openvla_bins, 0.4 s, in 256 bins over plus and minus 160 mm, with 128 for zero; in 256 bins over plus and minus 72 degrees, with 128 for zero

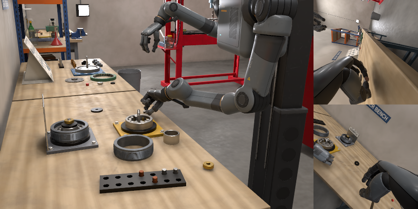R -32 -279 1631, -1 95 31, -89 14 -44, 17, tips 17 30 124, 25 63 125, 6 63 125, -13 40 67. L -55 33 1450, -67 72 15, 33 47 -82, 2, tips 17 -32 108, 25 -57 109, 6 -44 69, -13 -41 61. Camera 492, 0 -95 -30

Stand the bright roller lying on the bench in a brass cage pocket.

128 128 128 128 128 128 44 128 128 128 128 128 128 128 128 128 128 128 128 129 124 127 132 133 101 0 128 127 128 128 129 128 128 128 127 128 128 128
